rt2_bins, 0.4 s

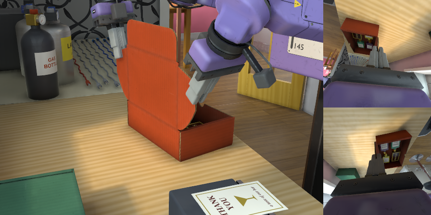R 640 -203 918, -1 31 -95, -100 0 2, 2. L 641 105 898, -1 -55 -84, 100 0 -2, 5. Base. Camera 1050 607 1119, -51 -78 -36, -84 55 0

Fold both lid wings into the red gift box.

0 115 130 127 130 118 74 254 111 125 127 126 118 183 255 128 128 128
